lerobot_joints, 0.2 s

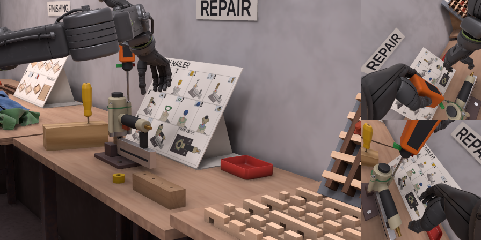R joints 109 63 -100 115 84 -59 28, 513 -205 219, 0 0 -100, 89 46 0, 52, tips 13 7 105, 18 72 106, 3 72 105, -10 72 102, -23 73 92. L joints 141 7 -119 87 114 -52 50, 516 -75 350, 0 1 -100, -92 40 0, 35, tips 12 -14 105, 18 -62 106, 4 -62 105, -10 -62 102, -23 -57 92. Torso joints 648. Base. Camera -239 -1509 422, 53 82 -19, 84 -54 0
{"right_j1.pos": 108.9, "right_j2.pos": 62.9, "right_j3.pos": -99.7, "right_j4.pos": 115.3, "right_j5.pos": 83.8, "right_j6.pos": -59.4, "right_j7.pos": 28.5, "right_grip.pos": 65, "right_thumb_x.pos": 12.5, "right_thumb_y.pos": 6.8, "right_thumb_z.pos": 104.6, "right_index_x.pos": 17.7, "right_index_y.pos": 71.6, "right_index_z.pos": 105.7, "right_middle_x.pos": 3.4, "right_middle_y.pos": 71.5, "right_middle_z.pos": 105.3, "right_ring_x.pos": -10.5, "right_ring_y.pos": 72.3, "right_ring_z.pos": 102.2, "right_little_x.pos": -23.3, "right_little_y.pos": 73.3, "right_little_z.pos": 91.6, "left_j1.pos": 141.2, "left_j2.pos": 7.0, "left_j3.pos": -118.7, "left_j4.pos": 87.5, "left_j5.pos": 114.4, "left_j6.pos": -52.4, "left_j7.pos": 49.9, "left_grip.pos": 44, "left_thumb_x.pos": 12.5, "left_thumb_y.pos": -14.3, "left_thumb_z.pos": 104.5, "left_index_x.pos": 17.8, "left_index_y.pos": -62.3, "left_index_z.pos": 105.5, "left_middle_x.pos": 3.7, "left_middle_y.pos": -62.4, "left_middle_z.pos": 105.1, "left_ring_x.pos": -10.4, "left_ring_y.pos": -62.2, "left_ring_z.pos": 102.3, "left_little_x.pos": -23.2, "left_little_y.pos": -56.6, "left_little_z.pos": 91.9, "t1.pos": 647.6, "forward.pos": 0.0, "left.pos": 0.0, "turn_left.pos": 0.0}

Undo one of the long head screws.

{"right_j1.pos": 108.8, "right_j2.pos": 62.9, "right_j3.pos": -99.7, "right_j4.pos": 115.2, "right_j5.pos": 83.9, "right_j6.pos": -59.3, "right_j7.pos": 28.4, "right_grip.pos": 65, "right_thumb_x.pos": 12.1, "right_thumb_y.pos": 6.8, "right_thumb_z.pos": 104.6, "right_index_x.pos": 17.6, "right_index_y.pos": 71.8, "right_index_z.pos": 105.7, "right_middle_x.pos": 3.3, "right_middle_y.pos": 70.9, "right_middle_z.pos": 105.3, "right_ring_x.pos": -10.5, "right_ring_y.pos": 72.1, "right_ring_z.pos": 102.2, "right_little_x.pos": -23.3, "right_little_y.pos": 73.4, "right_little_z.pos": 91.6, "left_j1.pos": 140.7, "left_j2.pos": 7.0, "left_j3.pos": -119.4, "left_j4.pos": 88.6, "left_j5.pos": 113.3, "left_j6.pos": -51.2, "left_j7.pos": 51.1, "left_grip.pos": 25, "left_thumb_x.pos": 16.1, "left_thumb_y.pos": -58.6, "left_thumb_z.pos": 83.6, "left_index_x.pos": 16.9, "left_index_y.pos": -35.1, "left_index_z.pos": 96.3, "left_middle_x.pos": 4.0, "left_middle_y.pos": -46.6, "left_middle_z.pos": 99.8, "left_ring_x.pos": -10.0, "left_ring_y.pos": -54.0, "left_ring_z.pos": 100.9, "left_little_x.pos": -23.2, "left_little_y.pos": -56.5, "left_little_z.pos": 91.9, "t1.pos": 647.6, "forward.pos": 0.0, "left.pos": 0.0, "turn_left.pos": 0.0}
